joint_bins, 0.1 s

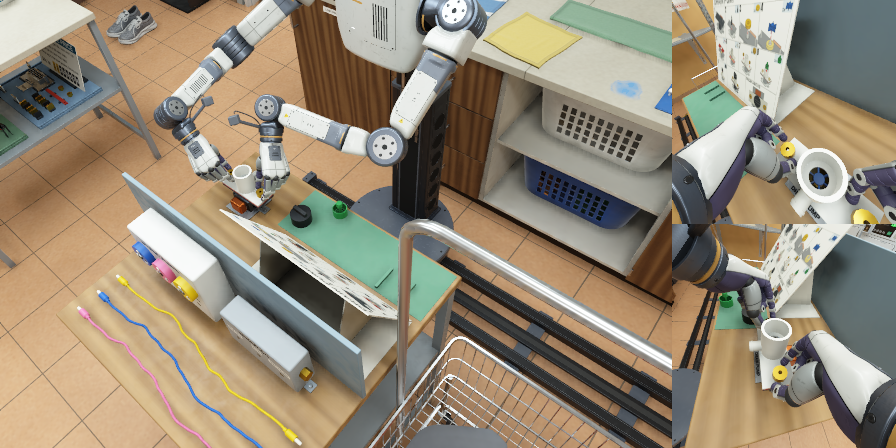R joints 45 34 -41 71 91 -79 -35, 565 -173 83, -37 21 -91, 50 87 0, 18, tips 15 24 124, 15 70 125, 7 43 74, -10 41 65, -21 39 60. L joints 47 -1 -71 85 0 -110 134, 559 -50 85, 38 -19 -90, -44 -90 1, 18, tips 14 -24 124, 15 -70 125, 6 -43 72, -10 -40 62, -21 -39 57. Torso joints 818. Base. Camera 1075 786 1146, -41 -45 -79, -65 75 -8

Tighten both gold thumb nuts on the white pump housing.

129 127 128 126 128 128 127 47 128 128 128 128 128 128 128 128 128 128 128 128 128 128 128 128 127 128 126 128 129 128 47 128 128 128 128 128 128 128 128 128 128 128 129 128 128 128 128 128 128 128
